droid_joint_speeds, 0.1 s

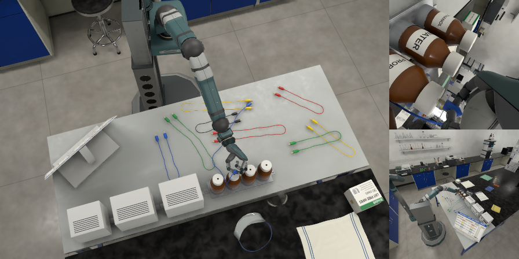R joints 70 62 68 -25 -80, 311 -794 185, -31 -90 -31, 95 -32 -3, 2, tips 19 35 106, 19 57 107, 7 46 63. Torso joints 661. Base. Camera 134 -1345 1943, 1 41 -91, 100 -8 -3

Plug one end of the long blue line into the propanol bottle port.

[0.00, -0.01, -0.01, 0.02, 0.00, 1.00, -0.007, -0.029, 0.024, -0.013, 0.033, 0.032, 0.000, 0.000, 0.000, 0.000, 0.000, 0.000, 0.00]
